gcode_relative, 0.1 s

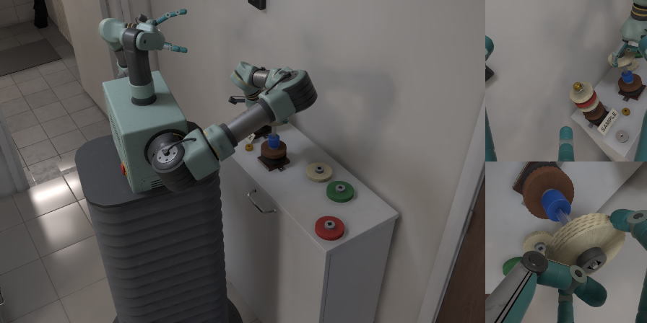R 444 114 198, 40 16 -90, 84 34 43, 77, tips 0 27 98, 49 27 146, -49 27 146. L 239 382 421, 88 -47 -7, -47 -88 1, 142, tips 0 82 147, 71 -41 147, -71 -41 147. Base. Camera -183 -1300 1307, 27 72 -64, 93 -37 -2

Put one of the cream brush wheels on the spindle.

T1 G91 G1 X0.1 Y-0.3 Z-0.7 A0.0 B0.0 C0.0 S61.2
